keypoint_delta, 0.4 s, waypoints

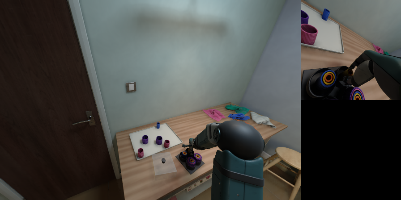R 310 691 528, 0 100 1, 28 -1 96, 11, tips 15 28 124, 15 64 125, 7 45 65. Base. Camera 1530, 0 44 90, 100 0 0

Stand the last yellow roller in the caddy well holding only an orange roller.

R500500500501500504499500495t501500500i500499500m500500500 B500500500
